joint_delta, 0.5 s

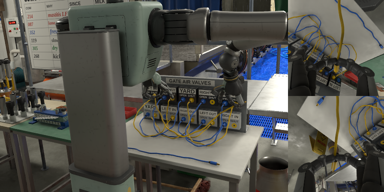R joints 87 79 -105 136 -65 -32 91, 424 -336 253, 39 -2 -92, 60 77 23, 0, tips 0 -10 128, 23 77 146, 0 5 130, -23 78 145. L joints 103 13 -117 128 -70 -22 146, 420 53 256, 32 0 -95, -53 83 -18, 0, tips 0 12 130, 23 -80 144, 0 -4 132, -23 -80 144. Torso joints 883. Base. Camera -842 -633 668, 83 49 -27, 50 -87 -6

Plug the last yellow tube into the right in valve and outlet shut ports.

R513501505506484511511500t500522482i500500500m500467467r500500500 L510503508506495512504500t500476479i500501501m500535462r500502501 T453 B500500500
